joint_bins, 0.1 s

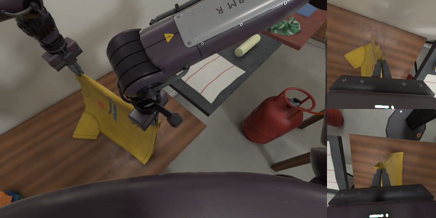R joints 123 7 -107 119 -69 19 151, 344 9 205, 9 -7 -99, -76 64 -11, 4. L joints 113 43 -118 78 -75 19 -6, 588 298 205, 9 -7 -99, 76 -64 11, 4. Torso joints 736. Base. Camera 125 -4 632, 52 -5 -85, -8 -100 0

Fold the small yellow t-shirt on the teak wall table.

132 131 129 129 126 131 121 14 133 130 127 132 128 129 134 0 128 128 128 128
